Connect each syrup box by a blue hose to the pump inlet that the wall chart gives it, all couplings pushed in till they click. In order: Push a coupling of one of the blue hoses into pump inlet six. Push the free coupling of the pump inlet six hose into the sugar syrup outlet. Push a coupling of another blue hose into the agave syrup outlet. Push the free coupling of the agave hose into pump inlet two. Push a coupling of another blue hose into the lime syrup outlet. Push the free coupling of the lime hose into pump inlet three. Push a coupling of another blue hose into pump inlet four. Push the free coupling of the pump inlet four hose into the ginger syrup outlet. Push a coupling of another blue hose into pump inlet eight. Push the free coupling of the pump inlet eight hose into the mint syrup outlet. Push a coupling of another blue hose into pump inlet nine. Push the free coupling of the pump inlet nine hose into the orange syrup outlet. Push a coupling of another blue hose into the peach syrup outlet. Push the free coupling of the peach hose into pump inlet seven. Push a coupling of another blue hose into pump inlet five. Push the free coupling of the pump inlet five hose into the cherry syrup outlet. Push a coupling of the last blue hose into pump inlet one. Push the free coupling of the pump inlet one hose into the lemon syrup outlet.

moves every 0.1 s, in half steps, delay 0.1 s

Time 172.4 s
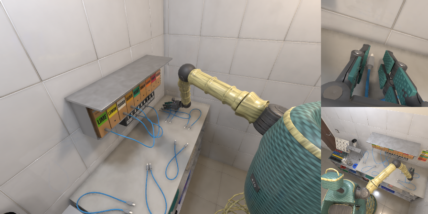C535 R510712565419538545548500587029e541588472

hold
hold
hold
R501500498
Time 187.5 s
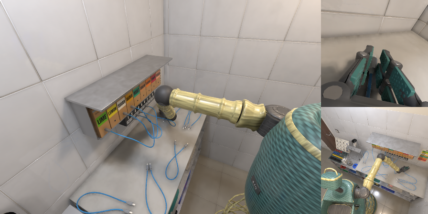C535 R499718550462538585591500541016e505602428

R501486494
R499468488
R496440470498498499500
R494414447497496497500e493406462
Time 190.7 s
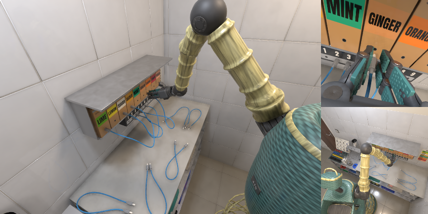C535 R482630481417538541544500590016e541507394

hold
R490498502502500501500
R480500506501500503500
R477502507501500503500
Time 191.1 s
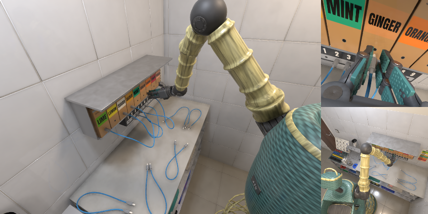C535 R481630481416537541544500590016e540508394

R481500507
R486498507e499502506
R487498505
R492498503
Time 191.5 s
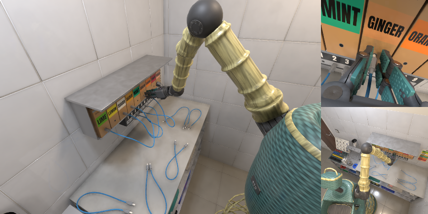C535 R477630483416536541544500590016e539509395

R493498501
R495498502
hold
hold
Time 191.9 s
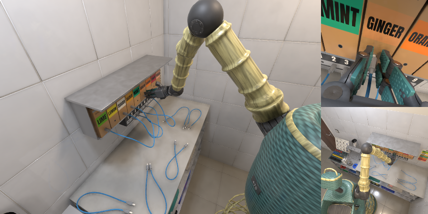C535 R477630483416537541544500590016e539509395

R483498508501500503500
R473498512
R467498514
R467498514
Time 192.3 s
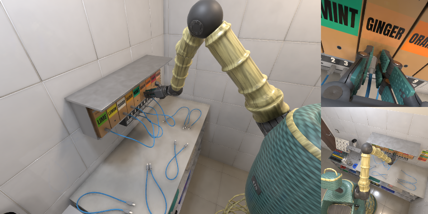C535 R475630484417538541544500590016e539509395

R467498515
R466500517
hold
R474500512
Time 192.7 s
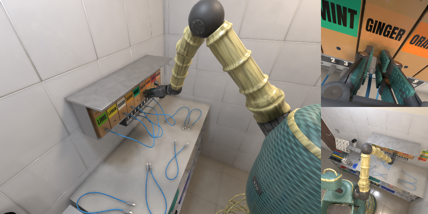C535 R474630485417539540544500590016e539509395

R481500507e492508507
R492500503
R498500499
R500500496
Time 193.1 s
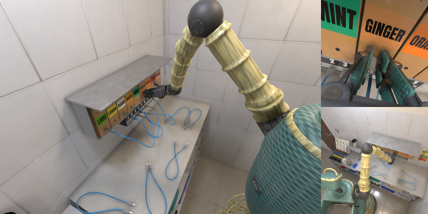C535 R474630485417537541544500590016e539509395

R500498496
R500498496501498503500
hold
hold
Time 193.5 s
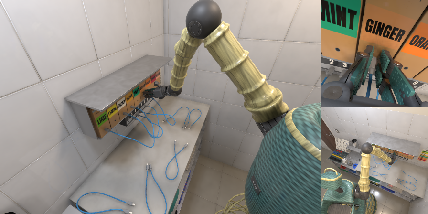C535 R474630485416536541544500590016e538510395

R500498496500498500526
hold
hold
hold
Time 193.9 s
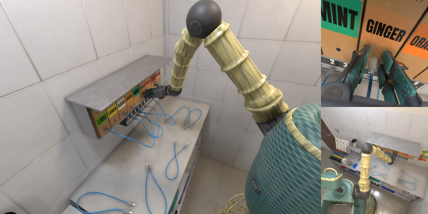C535 R474630484416536541544500590044e538509395

R503500499
R511496494
R526488488
R543480478e525478489
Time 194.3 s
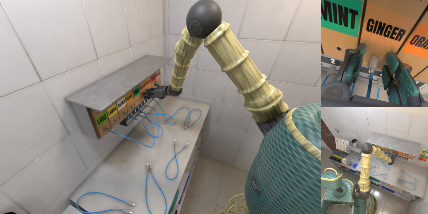C535 R476630484416536541543500590043e540508394

R555482477e531474495
R569508503500494500500e525490540
R576538535499486502500e517514598
R570566563499476502500e510540641
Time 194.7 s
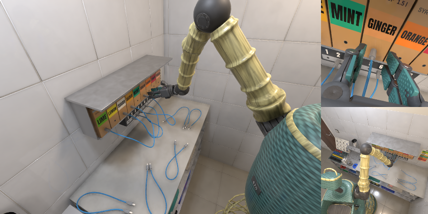C535 R489629482415535538541500591042e545506403

R560580576499470502500e510560661
R554586578501464503500e510578665
R553586575501460503500e511594659
R551590576501458503500e513608649
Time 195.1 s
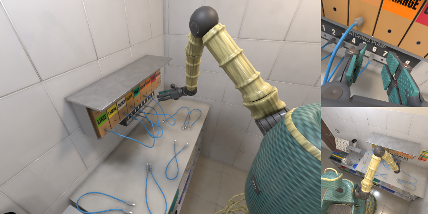C535 R502646498407534517518500598043e547522437

R549596580503456503500e514620641
R547602579504452502500e516630628
R543604575502452501500
R538604566501454498500
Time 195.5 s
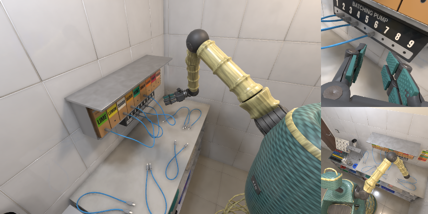C535 R512668515407532484483498599043e550550465

R531602556502454496500
R521602545503456495500
R514600533501458494500e540622562
R505586518503462495500e544606553
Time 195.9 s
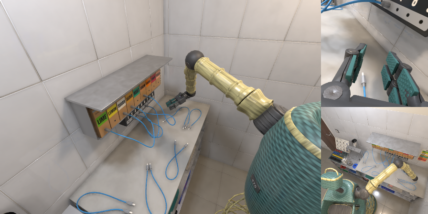C535 R518692528419535453450499587043e555579480

R500568504502468496500e523600532
R492548490502478496500
R487528481503488499500
R490508478
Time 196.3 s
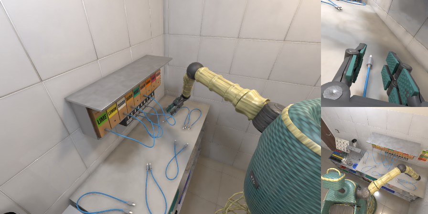C535 R519706531431536438433501575042e557590483

hold
R498488479503500499500
hold
R489496480501500498487
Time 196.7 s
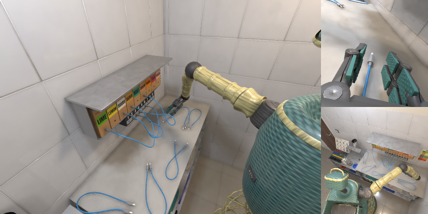C535 R519708531432536437432500573042e554587481

R480510471
R469526462500498500500
R464542455501498498500
R460550453
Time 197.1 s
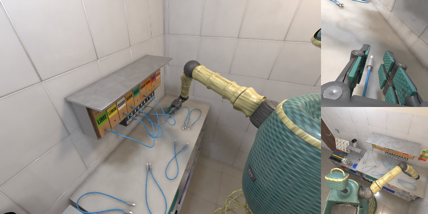C535 R514709527432538437432499573030e550587479

R467544461
R478534477
R488522488
hold
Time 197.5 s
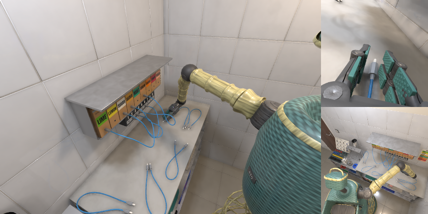C535 R509716520433538437431500573029e548592478

hold
hold
hold
hold
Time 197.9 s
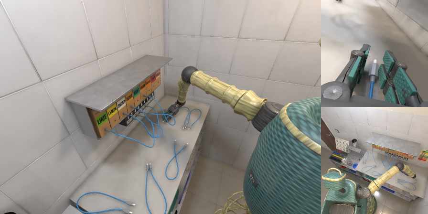C535 R508717519433538437431500573030e549596479

R500508504
R501510507
hold
hold
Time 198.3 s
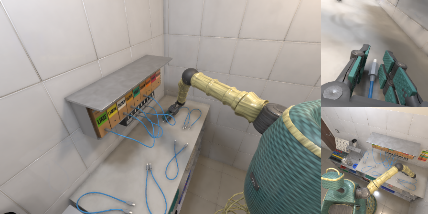C535 R508717520433538437431500573029e550599480

hold
hold
R500496500500500500497
R501490503
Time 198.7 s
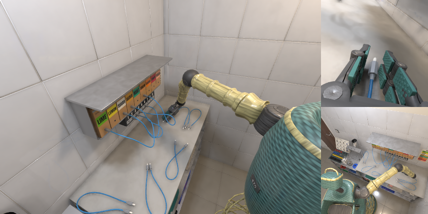C535 R508718520433538437431500573030e551601481

R506490511
R512498517499502502500
R509510513
R505518504
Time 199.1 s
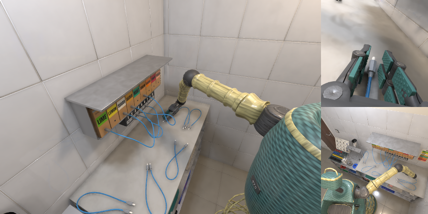C535 R510717523432538437432500573027e553603482

R500514500
hold
hold
R501510498501500498490
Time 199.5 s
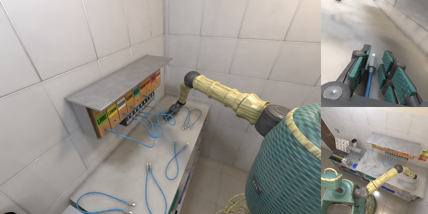C535 R510718523432537437432500573027e553605482

R501510498501500498490
R499510497501500498490
R499510497501500498491
R499510497502500496491
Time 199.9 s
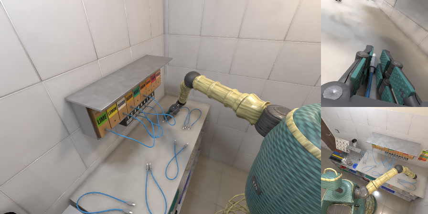C535 R510718523432536437432500573017e553605483

R499510497502500496491
R499510497501500498491
hold
R499500497502504496500
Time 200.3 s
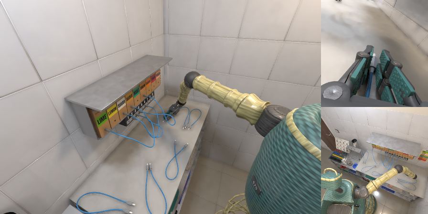C535 R510718523432536437432500573016e554605483

R496484498502508496500
R487466505501522498500
R471450511502544501500
R465442510503558499500
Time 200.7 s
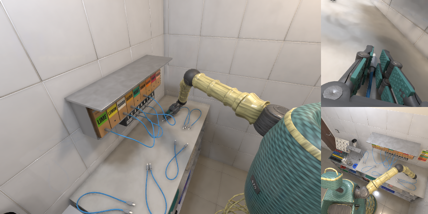C535 R508715524427537443438500579016e553598482

R464438501501564498500
R467434489501562498500e511394481
R473426477501556498500e512404479
R480416467501548498500e508412473
